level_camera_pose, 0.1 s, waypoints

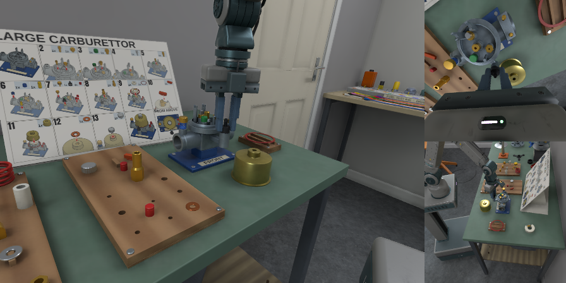R 41 156 511, 0 100 0, 96 0 27, 19. Camera 243, 3 36 93, 100 -7 0
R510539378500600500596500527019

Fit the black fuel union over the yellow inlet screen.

R510541378500600500597500526000
